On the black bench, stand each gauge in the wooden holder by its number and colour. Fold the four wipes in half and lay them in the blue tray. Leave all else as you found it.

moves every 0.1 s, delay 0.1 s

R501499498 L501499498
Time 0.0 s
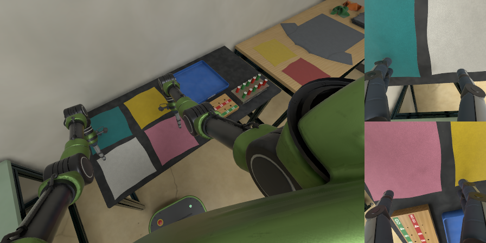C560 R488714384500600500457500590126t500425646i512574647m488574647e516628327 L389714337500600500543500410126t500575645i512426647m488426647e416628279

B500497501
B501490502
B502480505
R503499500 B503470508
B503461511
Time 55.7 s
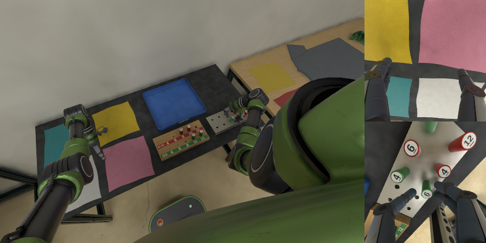C560 R575716383500600500590500456035t500473645i512526647m488526647e557649297 L388714337500600500543500410126t500575645i512426647m488426647e416627279

hold
hold
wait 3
R499499498
R499498498
hold
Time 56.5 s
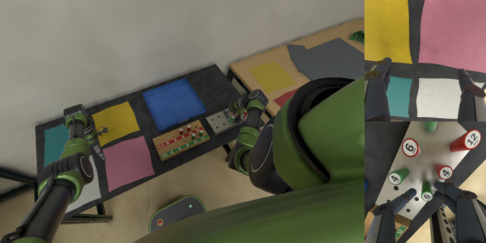C560 R575717383500600500590500456035t500473645i512526647m488526647e557649297 L388714337500600500543500410126t500575645i512426647m488426647e416627279

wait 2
Rt500504500i500496500m500495500
Rt500505500i500495500m500494500
Rt500505500i500495500
Rt500505500i500495500m500494500
Rt500505500i500495500m500494500
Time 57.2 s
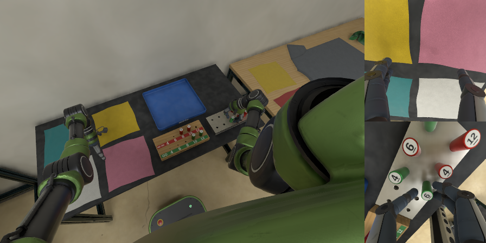C560 R575717383500600500590500456027t500478645i512522647m488521647e557649296 L388714337500600500543500410126t500575645i512426647m488426647e416627279

Rt500505500i500495500m500494500
Rt500505500i500495500m500494500
Rt500505500i500495500m500494500
Rt500501500i500499500m500498500
Rt500506497i500495498m500495497
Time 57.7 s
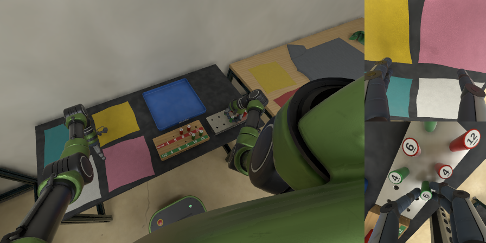C560 R575717383500600500590500456014t500483646i512516647m488514648e557649297 L388714337500600500543500410126t500575645i512426647m488426647e416627279

Rt500512494i500491496m500490495
Rt500516492i500488494m500487494
Ri500488495m500488495
Rt500514494
Rt500513495
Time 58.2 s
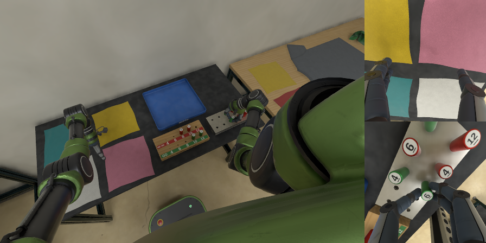C560 R575717383500600500590500456011t500486644i512515646m488513646e557649296 L388714337500600500543500410126t500575645i512426647m488426647e416627279

Ri500487495
hold
hold
R500497499
R500496498
R500493498
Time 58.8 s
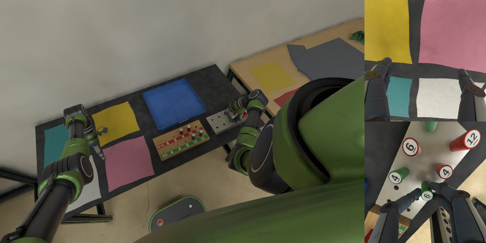C560 R575717383500600500590500456011t500486644i512515646m488513646e557649296 L388714337500600500543500410126t500575645i512426647m488426647e416627279

R500491498
R500486499
R500481499
R500476499
R500472498
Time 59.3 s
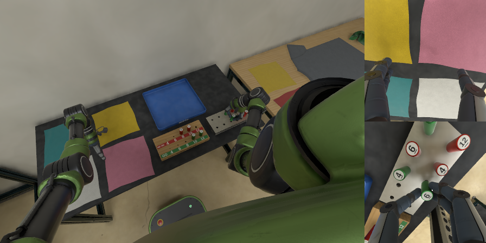C560 R575712383500600500590500456011t500486644i512515646m488513646e557649296 L388714337500600500543500410126t500575645i512426647m488426647e416627279

R500469499
R499469498
R492472495
R482476490
R469484484
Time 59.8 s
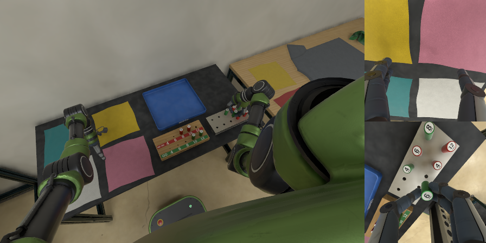C560 R574700382500600500590500456011t500486644i512515646m488513646e556650295 L388714337500600500543500410126t500575645i512426647m488426647e416627279

R458492479
R452497476
R449499475499500499500
R449499475
R450499475
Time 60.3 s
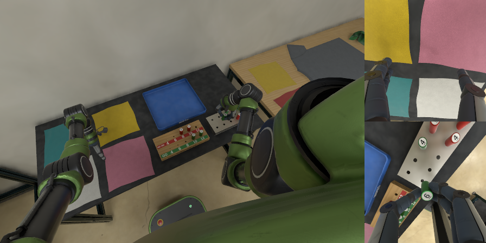C560 R556697374501600500590499456011t500486644i512515646m488513646e549653285 L388714337500600500543500410126t500575645i512426647m488426647e416627279

R451499475
R450499475500500500500
R450499475
R450499475500500499500
R450499476
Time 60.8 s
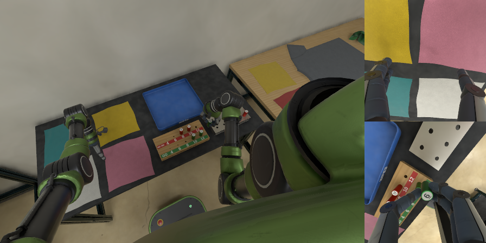C560 R534697364502600499590498456011t500486644i512515646m488513646e544654272 L388714337500600500543500410126t500575645i512426647m488426647e416627279

R450499476
R451499476499500500500
R451499475
R451499475
R450499475500500500500
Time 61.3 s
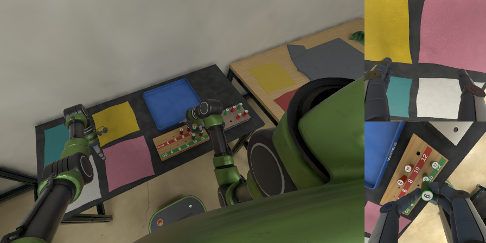C560 R513697354504600498590496456011t500486644i512515646m488513646e545655264 L388714337500600500543500410126t500575645i512426647m488426647e416627280

R450500476
R453502476500500499500
R466510482
R480519489
R492527495
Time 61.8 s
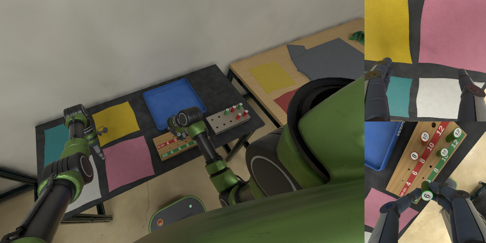C560 R494699345505600498590494456011t500486644i512515646m488513646e547654262 L388714337500600500543500410126t500575645i512426647m488426647e416627280

R498529498
R500526499
R501522499
R501516499
R500511499
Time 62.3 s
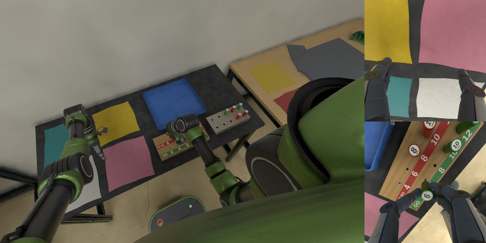C560 R492710344505600498590494456011t500486644i512515646m488513646e547654262 L388714337500600500543500410126t500575645i512426647m488426647e416627279

R500506500
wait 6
R501500499
hold
hold
R501500499
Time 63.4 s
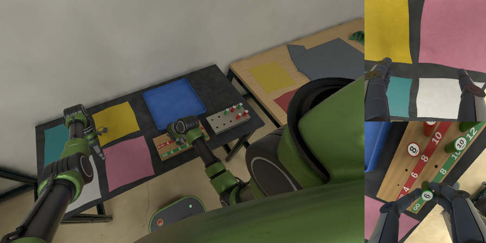C560 R493713344505600498590495456011t500486644i512515646m488513646e548654262 L388714337500600500543500410126t500575645i512426647m488426647e416627280

R501500498
R502501498
hold
Rt500512496i500486495m500487495
hold
hold
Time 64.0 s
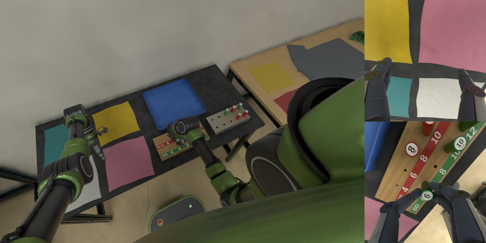C560 R493713344505600498590495456011t500485644i512515646m488513646e548654261 L388714337500600500543500410126t500575645i512426647m488426647e416627280

R500500498
hold
R500501498
R500502499t500514494i500488495m500489495
R500503499
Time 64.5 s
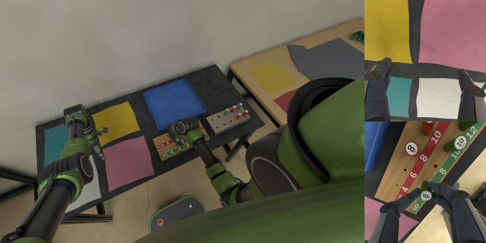C560 R493713344505600498590495456011t500484645i512514646m488512646e548654261 L388714337500600500543500410126t500575645i512426647m488426647e416627280

R500503499
R500505499
R501506499
R501508499
R501510498
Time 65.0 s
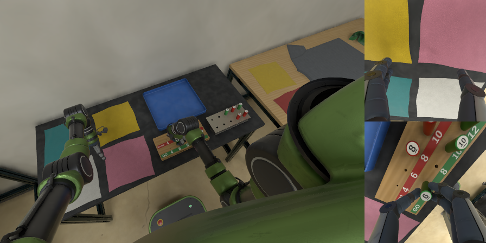C560 R492714344505600498590495456011t500485645i512514646m488512645e548654262 L388714337500600500543500410126t500575645i512426647m488426647e416627280

R502511498
R502512497
R502512498t500514495m500491497
R501511498
hold
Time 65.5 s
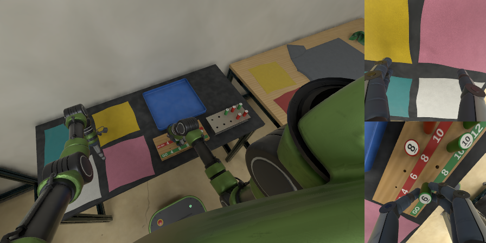C560 R492716344505600498590495456011t500485645i512514645m488511645e547654262 L388714337500600500543500410126t500575645i512426647m488426647e416627280

hold
hold
R502503498
R502500498
R502498498
R501496498
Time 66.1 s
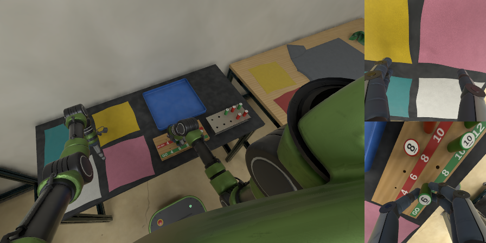C560 R493717344505600498590495456011t500485645i512514645m488511645e547654262 L388714337500600500543500410126t500575645i512426647m488426647e416627280

R501496498
hold
hold
hold
R500499499
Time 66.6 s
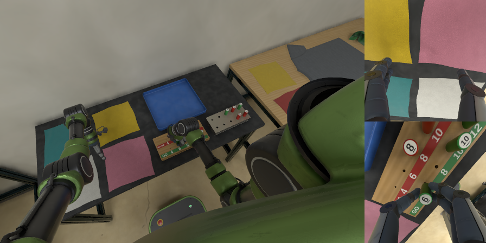C560 R493716344505600498590495456011t500485645i512515646m488511645e548654261 L388714337500600500543500410126t500575645i512426647m488426647e416627279

hold
R500499499503500502500
R501500499505500503500
R501500498507500504500
R501500497507500504500
hold
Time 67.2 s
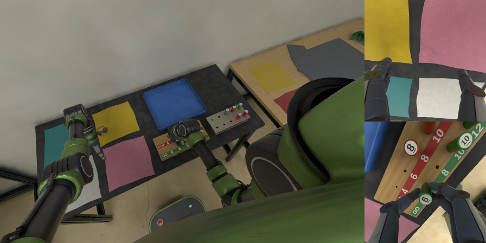C560 R493716344502600502590499456011t500485645i512515646m488511645e549654259 L388714337500600500543500410126t500575645i512426647m488426647e416627279

R501500498503500502500
hold
hold
hold
Rt500514494m500492497
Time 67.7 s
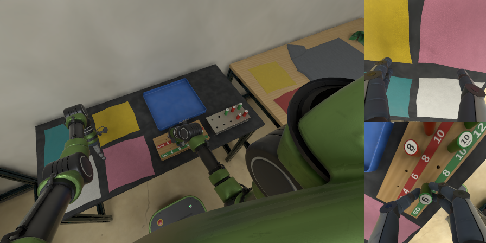C560 R493716344499600507590504456011t500485645i512515646m488511645e551654256 L388714337500600500543500410126t500575645i512426647m488426647e416627280

R501500499
R501501499
hold
hold
hold
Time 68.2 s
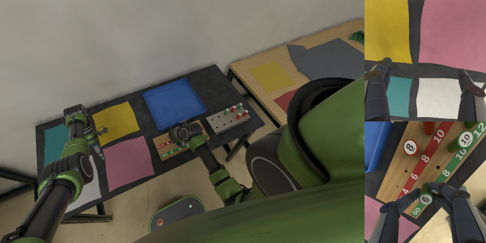C560 R493716344499600507590504456011t500485645i512515646m488511646e551654256 L388714337500600500543500410126t500575645i512426647m488426647e416627280

R500501500
hold
R501502499
R501502499
R501502499
hold
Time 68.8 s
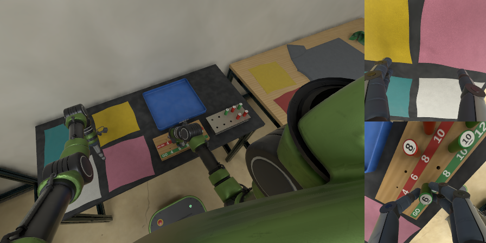C560 R493717344499600507590504456011t500485645i512515646m488511646e551654256 L388714337500600500543500410126t500575645i512426647m488426647e416627280

hold
hold
R500501499500500499500
R500503499
R500505499
R500505499
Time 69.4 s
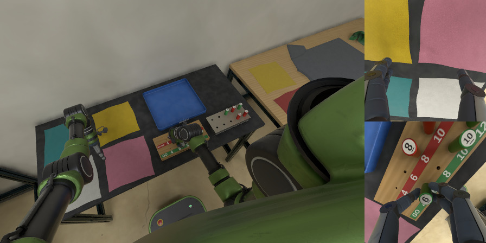C560 R493718344500600507590503456011t500485645i512515646m488511646e550654256 L388714337500600500543500410126t500575645i512426647m488426647e416627280

R500505499
R500505499500500499500
R500505499
R500504499
R500503499
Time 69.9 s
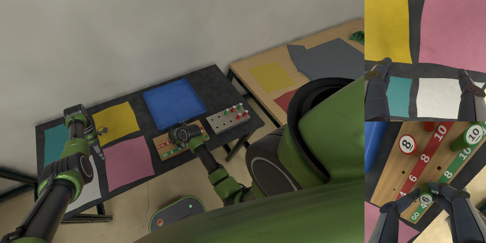C560 R493721344501600507590502456011t500485645i512515646m488511646e550654257 L388714337500600500543500410126t500575645i512426647m488426647e416627280

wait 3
Rt500507498i500493498m500496499
Rt500501500i500499500m500499500
Rt500498500i500501500m500501500
Rt500497500i500503500m500503500
Rt500497500i500503500m500504500
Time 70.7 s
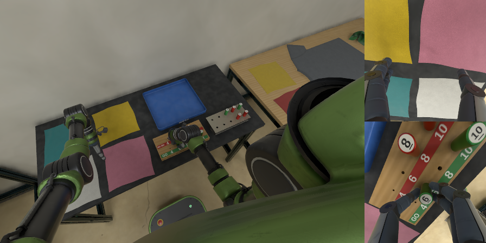C560 R493721344501600507590502456014t500484645i512516646m488512646e550654257 L388714337500600500543500410126t500575645i512426647m488426647e416627280

Rt500492500i500508500m500511500
Rt500492500i500509500m500512500
Ri500506500
Rt500497500
hold
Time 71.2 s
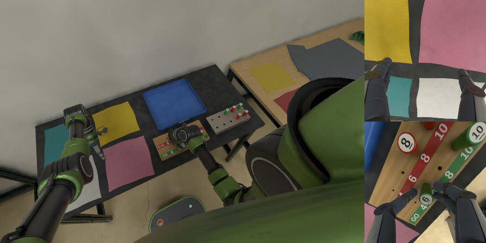C560 R493722344501600507590502456033t500475645i512525646m488524646e550654257 L388714337500600500543500410126t500575645i512426647m488426647e416627280

Rt500499500
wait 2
R501495499
R501489499
R501481499
R500476499
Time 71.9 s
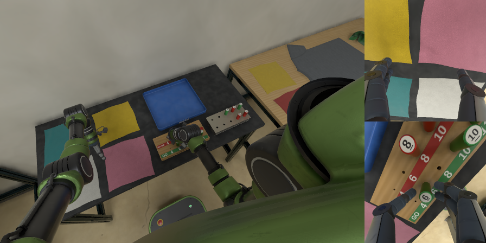C560 R493720343501600507590502456036t500473645i512526646m488526646e550654257 L388714337500600500543500410126t500575645i512426647m488426647e416627280

R500472499
R501471500
R503471501
R509473505
R522480515
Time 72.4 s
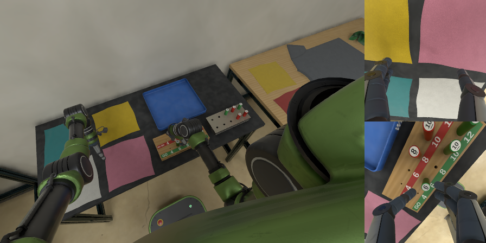C560 R493708344501600507590502456036t500473645i512526646m488526646e551654256 L388714337500600500543500410126t500575645i512426647m488426647e416627280

R537488525499500500500
R548495533498500500500
R553498536
R554499537
R554500536499500500500
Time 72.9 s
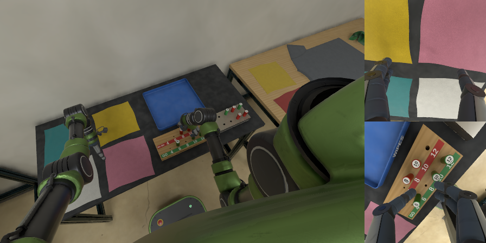C560 R510704356500600505590502456036t500473645i512526646m488526646e546654260 L388714337500600500543500410126t500575645i512426647m488426647e416627280

R553499536499500500500
R553499536498500500500
R553499536
R553500536
R553500536499500499500
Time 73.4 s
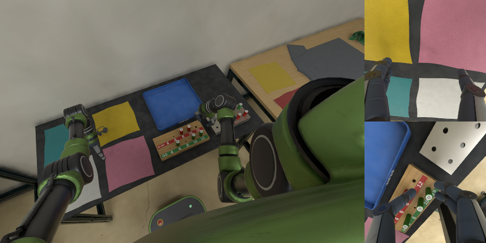C560 R533704372500600503590502456036t500473645i512526646m488526646e544654274 L388714337500600500543500410126t500575645i512426647m488426647e416627279

R553499536
R553499536499500500500
R553499536499500500500
R553499536499500500500
R550501535499500500500
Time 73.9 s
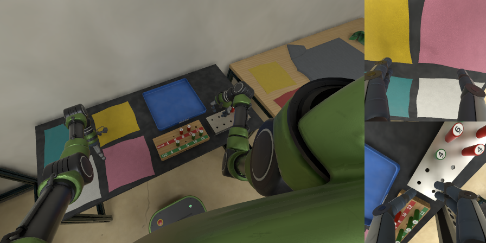C560 R555704387499600501590501456036t500473645i512526646m488526646e550651293 L388714337500600500543500410126t500575645i512426647m488426647e416627279

R539507526
R525515516
R511520506500500499500
R503521501
R500520499
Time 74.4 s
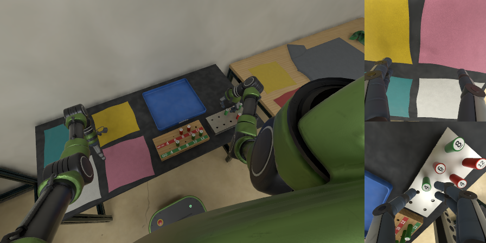C560 R568710396499600500590501456036t500473645i512526646m488526646e557645306 L388714337500600500543500410126t500575645i512426647m488426647e416627279

R499517499
R500514499
R500510499
hold
hold
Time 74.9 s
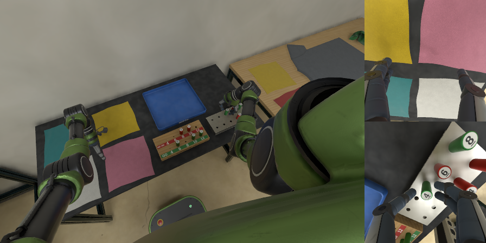C560 R569717397500600500590500456036t500473645i512526646m488526646e558644308 L388714337500600500543500410126t500575645i512426647m488426647e416627279

hold
R499499498
hold
hold
R498499498
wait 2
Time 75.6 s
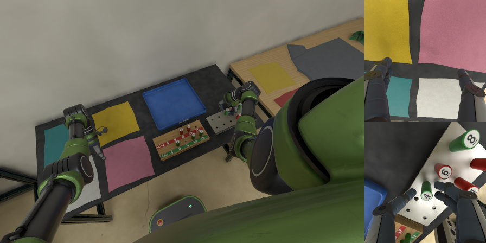C560 R568717397500600500590500456036t500473645i512526646m488526646e558644308 L388714337500600500543500410126t500575645i512426647m488426647e416627279

hold
R500499499
R500499500t500503500i500496500m500497500
Rt500504500i500495500m500496500
Rt500504500
Rt500504500i500495500m500496500
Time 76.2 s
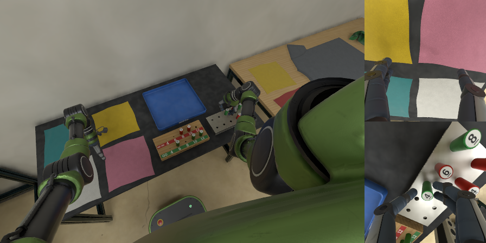C560 R568717397500600500590500456030t500476645i512522646m488524646e558644308 L388714337500600500543500410126t500575645i512426647m488426647e416627279

Rt500504500i500495500m500496500
Rt500504500
Rt500504500i500495500m500496500
Rt500504500i500495500
Rt500504500i500495500m500496500
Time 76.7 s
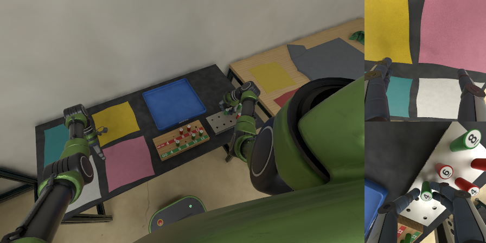C560 R568717397500600500590500456018t500482645i512516647m488518646e558644308 L388714337500600500543500410126t500575645i512426647m488426647e416627279

Rt500504500i500498500
Rt500499500i500501500m500496501
Rt500501499i500498499m500501500
Rt500507498i500493498m500496499
Rt500512496i500490497m500493497
Ri500490497
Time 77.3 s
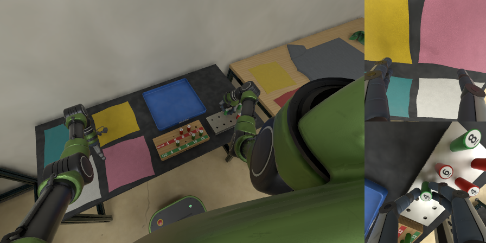C560 R568717397500600500590500456015t500483645i512514647m488516646e558644308 L388714337500600500543500410126t500575645i512426647m488426647e416627279

Rt500511496i500490496m500492497
Rm500491497
Ri500489496
Rt500511495
hold
Rt500512495
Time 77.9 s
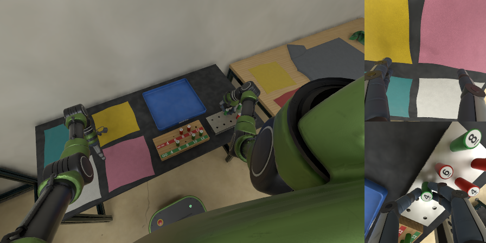C560 R568717397500600500590500456012t500485645i512514647m488515646e558644308 L388714337500600500543500410126t500575645i512426647m488426647e416627279

Rm500490497
R500498499i500488495m500490496
Rt500512495
hold
Rt500513495m500490496
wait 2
R500497499
R500495499
R500492498
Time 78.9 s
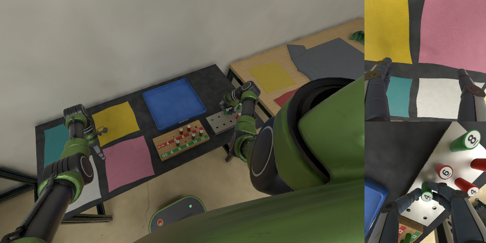C560 R568717397500600500590500456012t500485645i512513646m488515646e558644308 L388714337500600500543500410126t500575645i512426647m488426647e416627279

R500490498
R500486498
R501480499
R501475499
R500471498
